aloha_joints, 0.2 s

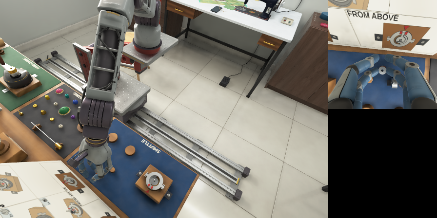R joints 63 55 73 -13 33 121, 622 -706 821, 4 -36 -93, -99 -11 0, 12, tips 18 -14 147, 18 14 146, -18 16 147, -18 -17 147. Torso joints 359. Camera 886 -767 1426, -30 56 -77, 82 56 9
[1.101, 0.953, 1.272, -0.233, 0.583, 2.109, 0.09, 0.018, -0.014, 0.147, 0.018, 0.014, 0.146, -0.018, 0.016, 0.147, -0.018, -0.017, 0.147, 0.359]

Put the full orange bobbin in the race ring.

[1.073, 0.922, 1.265, -0.222, 0.621, 2.096, 0.10, 0.018, -0.014, 0.147, 0.018, 0.014, 0.147, -0.018, 0.014, 0.146, -0.018, -0.012, 0.147, 0.359]
